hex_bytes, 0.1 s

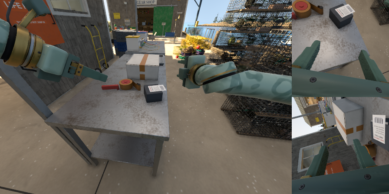R 156 169 424, -14 25 96, 5 97 -25, 50. L -158 125 276, 44 64 63, 82 0 -57, 77. Base. Head 0 38. Camera 1205, 0 61 79, 100 0 0

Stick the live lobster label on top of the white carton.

7FD8E18A880080080092E8008008008008008004CC800800800800800
